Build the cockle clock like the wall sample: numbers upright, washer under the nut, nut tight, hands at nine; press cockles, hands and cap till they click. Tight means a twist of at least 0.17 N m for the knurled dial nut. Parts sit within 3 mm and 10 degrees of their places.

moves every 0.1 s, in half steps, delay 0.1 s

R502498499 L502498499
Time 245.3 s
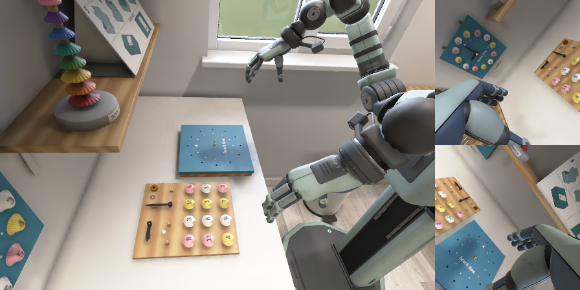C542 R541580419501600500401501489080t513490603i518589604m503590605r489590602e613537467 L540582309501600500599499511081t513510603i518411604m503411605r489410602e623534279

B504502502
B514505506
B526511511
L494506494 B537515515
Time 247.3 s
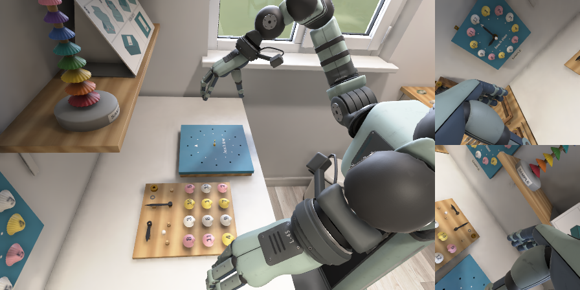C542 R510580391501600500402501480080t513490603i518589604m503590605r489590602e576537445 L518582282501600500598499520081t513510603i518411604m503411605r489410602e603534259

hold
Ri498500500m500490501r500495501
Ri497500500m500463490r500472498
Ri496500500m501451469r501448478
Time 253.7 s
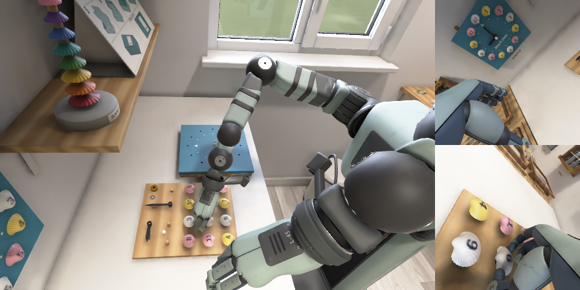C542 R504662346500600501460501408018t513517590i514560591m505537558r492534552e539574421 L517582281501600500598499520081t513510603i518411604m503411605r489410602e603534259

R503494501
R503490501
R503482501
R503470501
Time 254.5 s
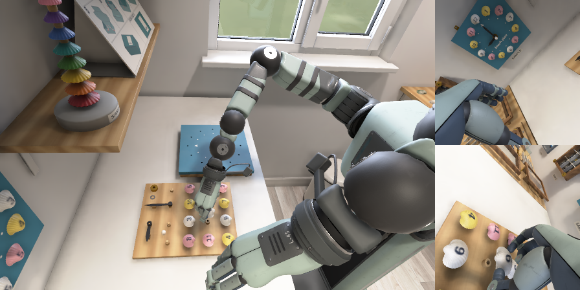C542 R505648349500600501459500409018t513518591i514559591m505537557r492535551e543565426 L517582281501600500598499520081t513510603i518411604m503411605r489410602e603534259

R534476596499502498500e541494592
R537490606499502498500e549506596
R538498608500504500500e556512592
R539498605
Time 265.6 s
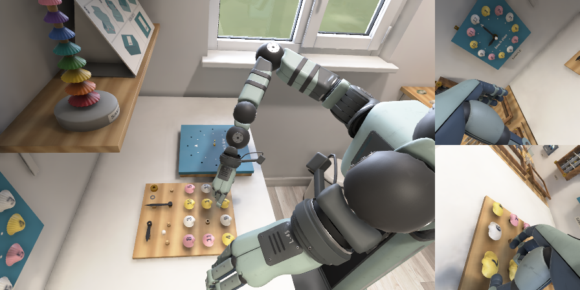C542 R516657362500600500460500408029t513510591i513568592m505537562r492534555e547572441 L517582282501600500598499520081t513510603i518411604m503411605r489410602e603534259

R503528501
R502520499500500500500
R502514499
hold
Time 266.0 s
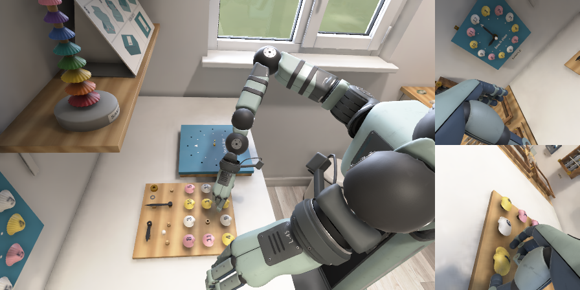C542 R516661362500600500460500408029t513510591i513568592m505537562r492534555e546574440 L517582282501600500598499520081t513510603i518411604m503411605r489410602e603534259

hold
hold
Rt501505500i501496500
Rt501506500i501495500
Ri501495500
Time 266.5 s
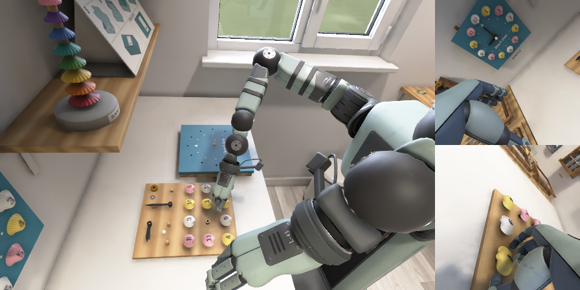C542 R516662362500600500460500408026t513513591i513567592m505537562r492534555e546574440 L517582282501600500598499520081t513510603i518411604m503411605r489410602e603534259

Ri500495500
Ri500495500
Rt499499500i500495500
Rt499499499i500498499
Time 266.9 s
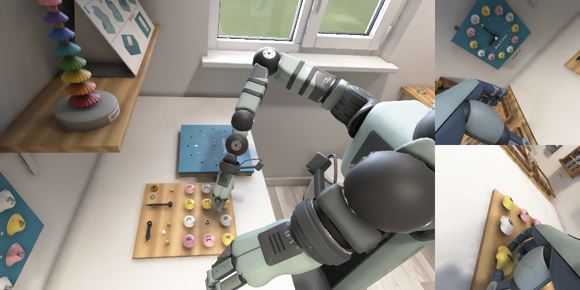C542 R516662362500600500460500408021t514516591i514561592m505537562r492534555e546574440 L517582282501600500598499520081t513510603i518411604m503411605r489410602e603534259

Rt500502498i501497498m500500498r500500498
Rt500502499m500500497
R503496501t501503500i501496499r500500497
R503494501t500503500m500500497
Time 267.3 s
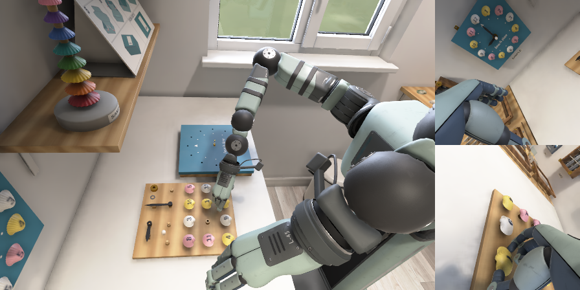C542 R516662362500600500460500408019t513516590i514559591m505537560r492534553e546574440 L517582282501600500598499520081t513510603i518411604m503411605r489410602e603534259

R503490501i500496500r500500498
R502482499t500503499m500500497r500500498
R500472500t500504499i500495499
R501458504m500500498r500501498
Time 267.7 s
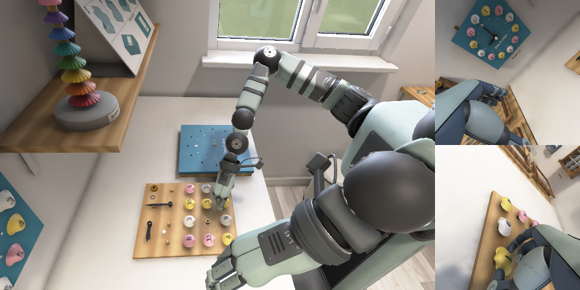C542 R516659362500600500460500408018t513518591i514559592m505537557r492534551e547572440 L517582282501600500598499520081t513510603i518411604m503411605r489410602e603534259

R504442507i501494498m500500498
R510440526500502500500
R517450555500504500500r500501499e544486555
R525468580500504500500e556506573
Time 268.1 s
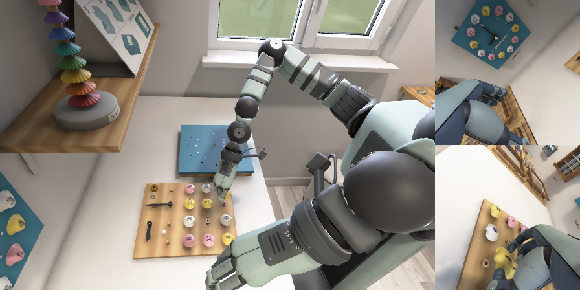C542 R517648366500600500459500409017t513518591i514559592m505537555r492535549e554567448 L517582281501600500598499520081t513510603i518411604m503411605r489410602e603534259

R527486592e564520577
R526498597502504499500e569530575
R528500596
R527498594502504499500
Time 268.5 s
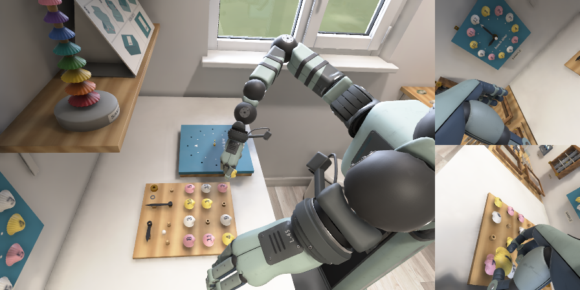C542 R523646385500600500457500410017t513518591i514559592m505537555r492535549e569573464 L517582282501600500598499520081t513510603i518411604m503411605r489410602e603534259

R527498594m500500501
R529500594500504500500r500500501
R529504594
R524516576502504499500m500500501
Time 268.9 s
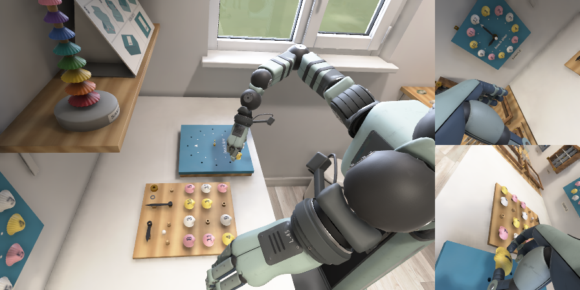C542 R529646405500600499455499411017t513518591i514559592m505537555r492535549e588589475 L517582282501600500598499520081t513510603i518411604m503411605r489410602e603534259

R516530552502504499500
R508534527502504499500
R503526510
R501514502
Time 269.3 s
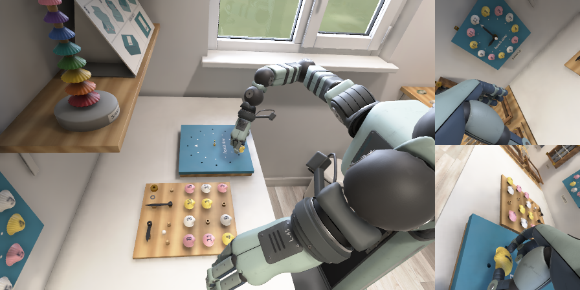C542 R532652415501600500452500412017t513518591i514559592m505537556r492535550e594596476 L517582282501600500598499520081t513510603i518411604m503411605r489410602e602534259

R502504499500502500500
hold
hold
hold
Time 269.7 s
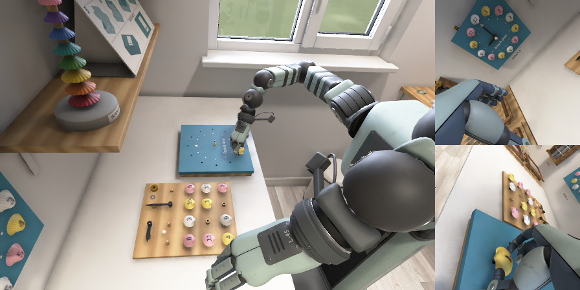C542 R532653415501600500452500412017t513518591i514559592m505537556r492535550e594597476 L517582282501600500598499520081t513510603i518411604m503411605r489410602e603534259

hold
hold
R501502496498498494500
R501506496495498489500
R501508496495498491500
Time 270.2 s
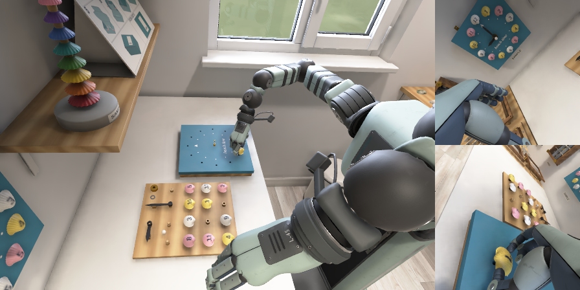C542 R531654414505600498452500412017t513518591i514559592m505537556r492535550e592595476 L517582282501600500598499520081t513510603i518411604m503411605r489410602e603534259

R501506497
R502506499
R503508501
R502510499
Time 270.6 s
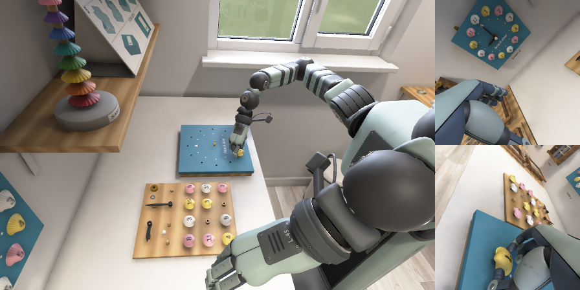C542 R531656414506600497453500412017t513518591i514559592m505537556r492535550e591594476 L517582282501600500598499520081t513510603i518411604m503411605r489410602e603534259

R502512499
R502514499
R502516499
R504516499
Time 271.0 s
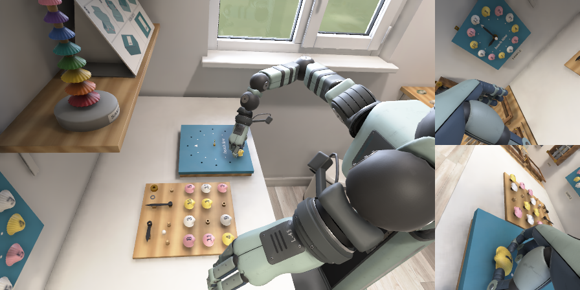C542 R532658415506600497453500412017t513518591i514558591m505537556r492535550e591594476 L518582282501600500598499520081t513510603i518411604m503411605r489410602e602534259

hold
hold
Rt500503499i501496499
Rt500501500i500499500
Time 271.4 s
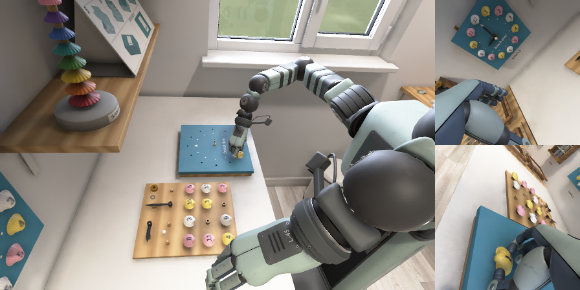C542 R532658414506600497453500412017t513518591i514559591m505537556r492535550e591594476 L517582282501600500598499520081t513510603i518411604m503411605r489410602e603534259

Rt500499500i500500499
Ri500501500
Rt500498500i500501500
Rt500498500i500502500
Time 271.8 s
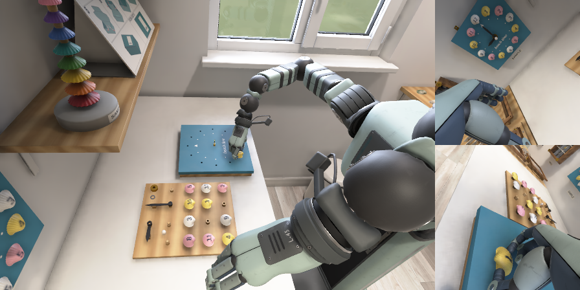C542 R531658414506600497453500412018t513517591i514559591m505537556r492535550e591594476 L517582282501600500598499520081t513510603i518411604m503411605r489410602e603534259

Rt500496500i499504500
Rt499492500i499508500m500500502r500499502
Rt499491500m500500504r500499504
Rt498492499m500500505r500499504
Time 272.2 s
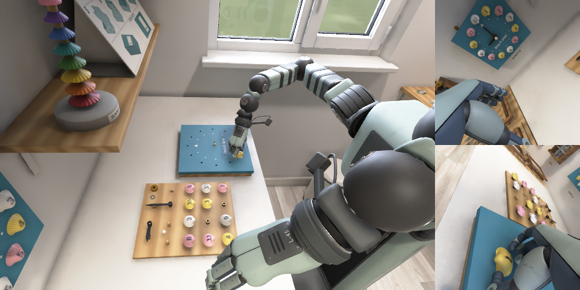C542 R531658414506600497453500412028t513511591i513566591m505537558r492535551e591594476 L517582282501600500598499520081t513510603i518411604m503411605r489410602e603534259

Rr500499503
Rm500500502r500500502
Rt500498499m500500501
Rm500500501r500500501
Rt501499499
R503496501
R503492501t501500499
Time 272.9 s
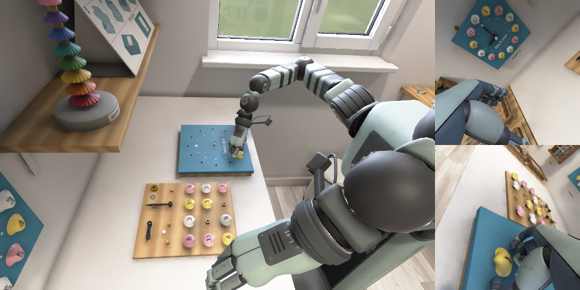C542 R532658414506600497453501412032t512508591i513568591m505537562r492534555e591594476 L517582282501600500598499520081t513510603i518411604m503411605r489410602e603534259

R502484499
R501480497t500502499
R500482492t500502499
R497484484t500502500
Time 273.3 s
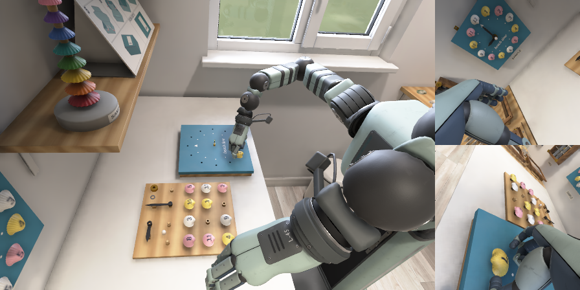C542 R531655414506600497453500412030t513509591i513568591m505537562r492534555e591594476 L517582282501600500598499520081t513510603i518411604m503411605r489410602e603534259

R493490477
R490494474
R493498479
R498502486
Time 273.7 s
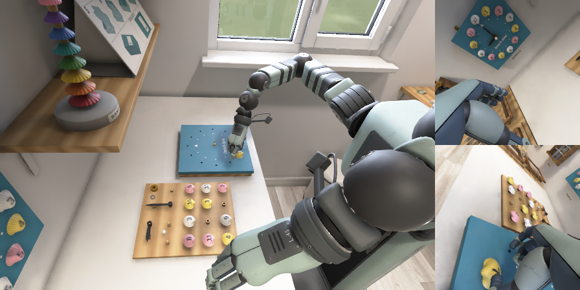C542 R529653410506600497453501412029t513511591i513568591m505537562r492534555e587589474 L517582282501600500598499520081t513510603i518411604m503411605r489410602e603534259

R500506494
R501508497
R505516503
R509522503
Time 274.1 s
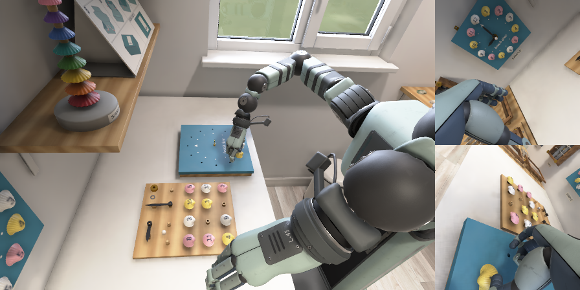C542 R529655409506600497453500412029t513511591i513568591m505537562r492534555e586588474 L517582282501600500598499520081t513510603i518411604m503411605r489410602e603534259

R512530505
R513534507
hold
Rt502498500
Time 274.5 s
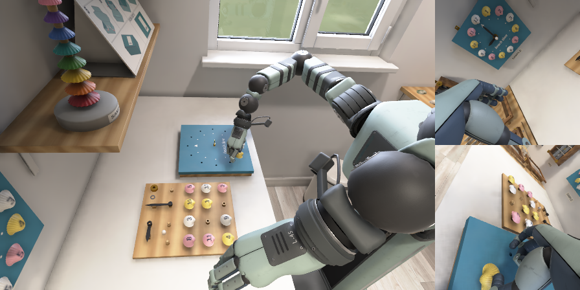C542 R529655409505600498453501412027t511513590i513568591m505537562r492534555e586588474 L518582281501600500598500520081t513510603i518411604m503411605r489410602e602534259

Rt502497501
R509532503t502496501
Rt502496501
Rt502496501
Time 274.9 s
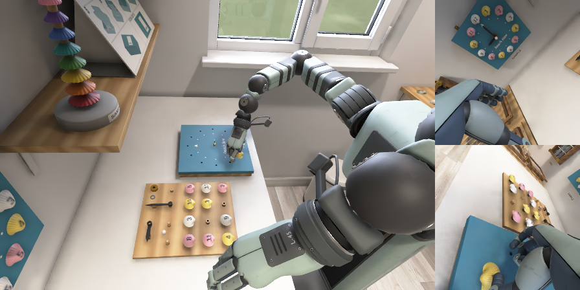C542 R529655409505600499453501412028t512512590i513568591m505537562r492534555e585587474 L518582281501600500598499520081t513510603i518411604m503411605r489410602e602534259

R510528505
R505514503t503496501
R501494497
R501474497t503496501
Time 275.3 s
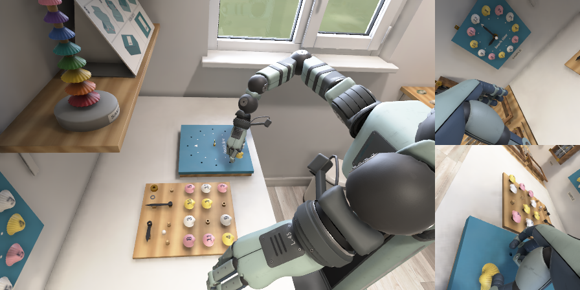C542 R529655409507600499453502412030t513510591i513568591m505537562r492534555e585587474 L517582281501600500598499520081t513510603i518411604m503411605r489410602e602534259

R500456494
R490452469t499501500
R478458442t498503499
R464476419501498502500
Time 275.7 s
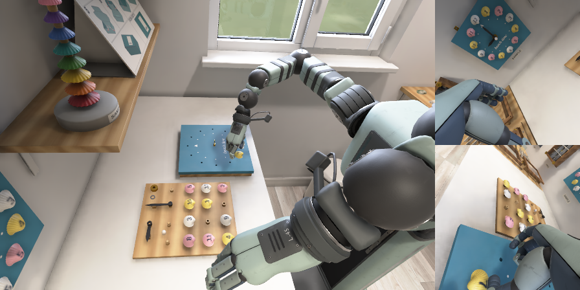C542 R526646403506600497453500412031t514509591i513568591m505537562r492534555e581581472 L518582282501600500598500520081t513510603i518411604m503411605r489410602e603534259

R459492408
R458498404501498502500e412450431
R460498404
R462500405499498503500
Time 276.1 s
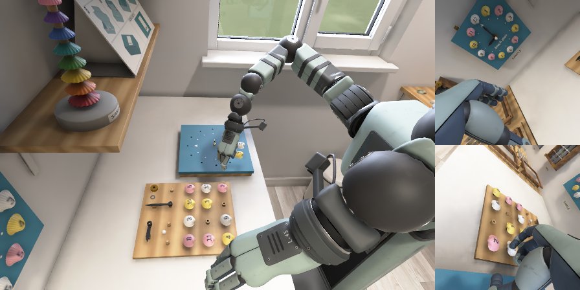C542 R518645386506600498454501411029t513511590i513568591m505537562r492534555e563569458 L517582282501600500598499520081t513510603i518411604m503411605r489410602e603534259

R460500406499496504500
R460498404
R458498404501498502500
R458498406501498502500
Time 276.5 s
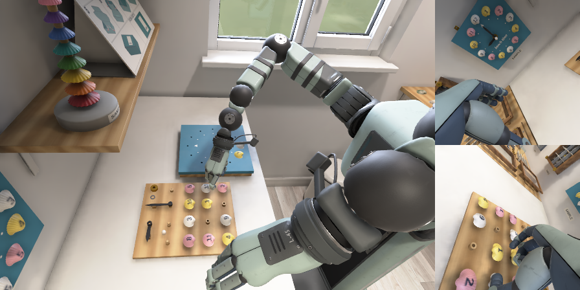C542 R508645366504600499456500410029t513511590i513568591m505537562r492534555e549565439 L517582282501600500598499520081t513510603i518411604m503411605r489410602e603534259

R458498406501498504500
R461498407
R461500407499498503500e467518408
R459506408499498503500e473526406
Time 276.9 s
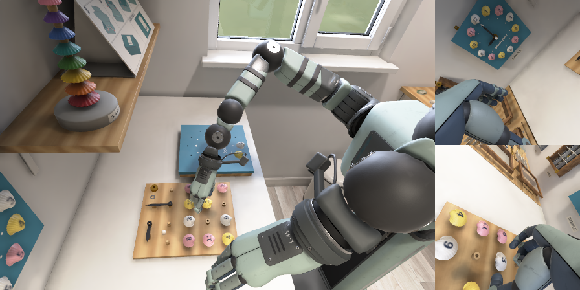C542 R499645346503600500457501410029t513511590i513568591m505537562r492534555e541566419 L517582281501600500598499520081t513510603i518411604m503411605r489410602e603534259

R461512414501498504500e479530404
R475528439501498504500
R487540466
R495536491499498503500
